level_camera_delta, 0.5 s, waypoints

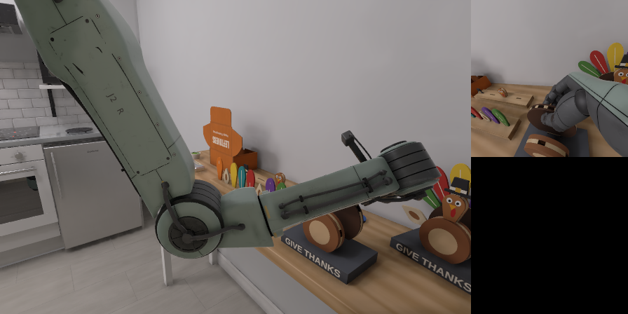R 265 278 595, -40 71 58, 81 -2 58, 11, tips 19 40 149, 30 70 150, 8 70 150, -14 52 67. Base. Camera 429, 0 28 96, 100 0 0

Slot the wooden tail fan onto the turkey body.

R499519499500500499489t500510497i499495498m500495498r500500500 B500500500
